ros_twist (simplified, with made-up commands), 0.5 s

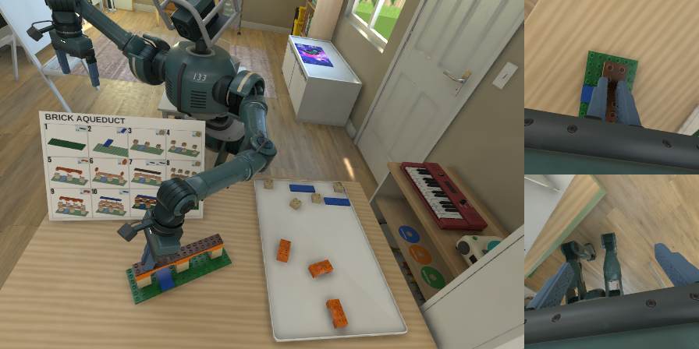R 358 -211 1075, 0 0 -100, 0 -100 0, 110. L 666 297 890, 29 -20 -94, -57 -82 0, 13. Base. Camera 923 598 1526, -72 -22 -66, -42 89 17

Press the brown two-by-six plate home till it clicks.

right_twist: {linear: {x: 0.000, y: 0.000, z: 0.000}, angular: {x: 0.00, y: 0.00, z: 0.00}}
right_gripper: {position: 0.110}
left_twist: {linear: {x: -0.002, y: 0.000, z: -0.032}, angular: {x: 0.00, y: 0.02, z: 0.00}}
left_gripper: {position: 0.013}
cmd_vel: {linear: {x: 0.000, y: 0.000}, angular: {z: 0.000}}
